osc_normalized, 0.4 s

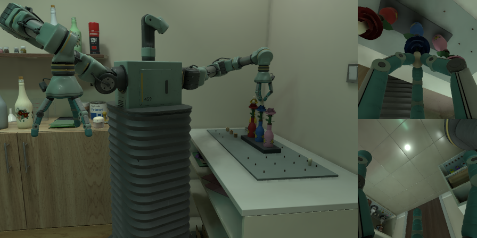R 388 -426 280, 0 0 -100, 0 100 0, 142, tips 0 -82 147, 71 41 147, -71 41 147. L 138 645 283, 1 0 -100, 81 58 1, 12, tips 0 14 146, 12 -6 146, -13 -7 146. Base. Camera 1191 -551 451, -84 51 -19, 52 85 1

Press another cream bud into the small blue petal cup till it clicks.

[0.000, 0.000, 0.000, 0.000, 0.000, 0.000, -1.00, 0.000, 0.000, 0.000, 0.000, 0.000, 0.000, 0.000, 0.000, 0.000, -0.001, 0.002, -0.093, 0.000, 0.000, 0.000, 1.00, 0.000, 0.000, 0.000, 0.000, 0.000, 0.000, 0.000, 0.000, 0.000, 0.000, 0.000, 0.000]
